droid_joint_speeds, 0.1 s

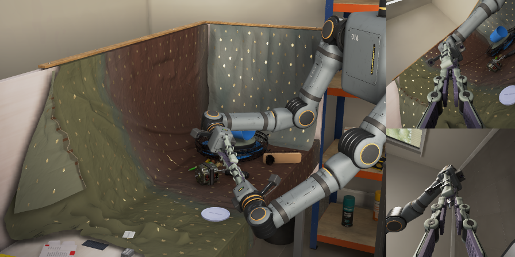R joints 15 8 79 84 -88 166, 519 -54 280, 7 97 -25, 31 -26 -92, 13. L joints 34 0 29 101 -99 -165, 522 -8 269, -6 -97 24, -67 -14 -73, 6. Torso joints 851. Camera 1111 1415 906, -29 -90 -31, -95 31 -1

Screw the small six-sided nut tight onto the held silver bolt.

[0.03, -0.01, -0.05, 0.00, -0.04, -1.97, 0.87, 0.12, 0.00, -0.23, -0.03, -0.06, 1.86, 1.00, 0.000]
